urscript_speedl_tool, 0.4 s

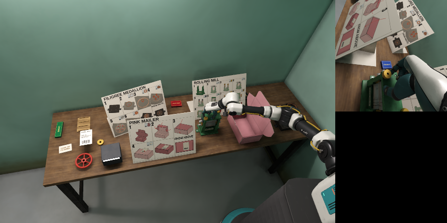R 308 1140 891, 0 100 1, -95 0 30, 19, tips 16 26 125, 15 75 126, 7 44 74, -10 41 65, -21 39 60. Base. Camera 1319, 3 77 63, 100 -3 0

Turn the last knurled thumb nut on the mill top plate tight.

speedl(in_tool([-0.005, 0.068, 0.003, 0.00, 0.00, 0.00]), a=5)
rq_move(213)
set_thumb([0.000, 0.000, 0.000])
set_index([0.000, 0.000, 0.000])
set_middle([0.000, 0.000, 0.000])
set_ring([0.000, 0.000, 0.000])
set_little([0.000, 0.000, 0.000])
set_base([0.000, -0.001, -0.006])
